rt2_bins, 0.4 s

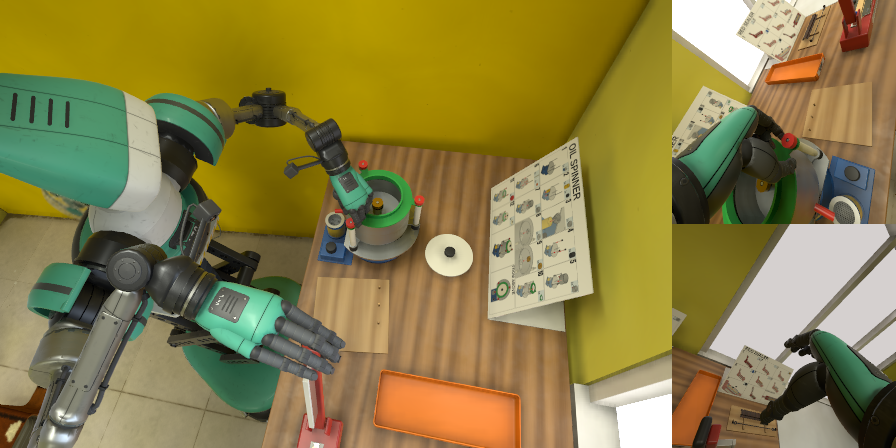R 452 -218 571, 49 -9 -87, 85 -15 50, 96, tips 15 -12 123, 21 106 124, 4 106 125, -13 107 122, -28 104 102. L 422 172 231, 1 0 -100, -73 68 0, 17, tips 14 -26 124, 14 -73 126, 6 -43 74, -10 -40 67, -21 -39 60. Base. Camera 574 -343 1129, -18 47 -86, 97 22 -8

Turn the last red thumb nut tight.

0 128 128 128 128 128 128 0 128 128 128 128 128 128 128 128 128 128 128 128 128 128 128 132 107 128 128 128 128 217 128 128 128 129 129 128 128 128 128 128 128 128 128 128 128 128 128 128
